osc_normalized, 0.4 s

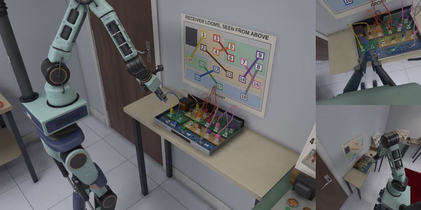R 444 -228 192, 52 2 -85, 2 -100 -1, 15. Base. Camera -383 -1221 991, 52 65 -55, 75 -65 -6

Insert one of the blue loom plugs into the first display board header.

[0.064, 0.033, -0.413, -0.002, -0.315, -0.002, 1.00, 0.000, 0.000, 0.000]
